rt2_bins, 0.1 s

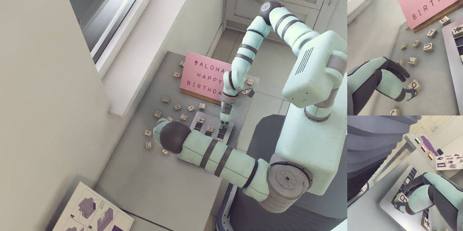R 293 -101 37, 0 1 -100, -2 100 1, 17, tips 13 25 104, 17 54 105, 4 55 105. L 506 21 36, -1 0 -100, -63 77 0, 29, tips 13 -19 105, 18 -60 106, 3 -60 105. Base. Camera 134 608 1403, 24 -43 -87, -92 -39 -6

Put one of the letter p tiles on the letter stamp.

0 128 128 126 128 128 128 247 128 128 128 128 128 128 128 128 128 128 128 123 128 128 128 179 128 126 128 128 131 128 128 131 128 128 128 128
